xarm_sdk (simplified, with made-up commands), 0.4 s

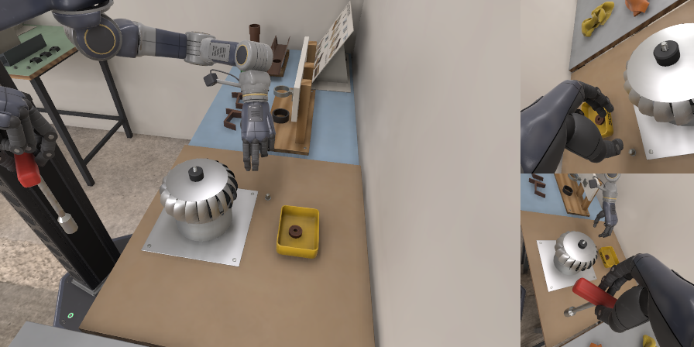R 328 -136 386, 0 0 -100, 49 87 0, 16, tips 15 30 124, 24 61 125, 6 61 126, -10 43 56, -22 41 51. L 485 228 165, 0 -1 -100, -51 86 -1, 42, tips 15 -18 125, 23 -75 126, 7 -75 126, -10 -41 66, -21 -40 59. Base. Camera 768 -279 665, -33 65 -69, 89 45 0
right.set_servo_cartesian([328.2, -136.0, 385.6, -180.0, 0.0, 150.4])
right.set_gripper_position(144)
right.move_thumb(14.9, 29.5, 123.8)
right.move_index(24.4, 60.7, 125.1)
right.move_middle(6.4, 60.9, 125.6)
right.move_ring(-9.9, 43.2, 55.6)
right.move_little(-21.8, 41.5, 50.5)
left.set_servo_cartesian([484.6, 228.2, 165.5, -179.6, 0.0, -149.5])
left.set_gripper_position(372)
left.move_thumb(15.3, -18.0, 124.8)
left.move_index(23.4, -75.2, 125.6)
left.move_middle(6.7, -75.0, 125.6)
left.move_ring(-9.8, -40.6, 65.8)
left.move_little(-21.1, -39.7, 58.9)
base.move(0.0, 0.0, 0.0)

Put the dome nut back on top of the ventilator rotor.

right.set_servo_cartesian([328.2, -136.0, 385.9, -179.9, -0.1, 150.4])
right.set_gripper_position(12)
right.move_thumb(17.4, 54.6, 114.8)
right.move_index(21.6, 49.3, 121.0)
right.move_middle(5.6, 49.2, 120.4)
right.move_ring(-10.0, 43.5, 55.5)
right.move_little(-21.4, 41.5, 50.5)
left.set_servo_cartesian([512.7, 263.2, 88.4, -180.0, 0.2, -154.5])
left.set_gripper_position(373)
left.move_thumb(15.0, -17.5, 124.8)
left.move_index(23.4, -75.4, 125.7)
left.move_ring(-9.9, -40.6, 66.0)
left.move_little(-21.0, -39.2, 59.3)
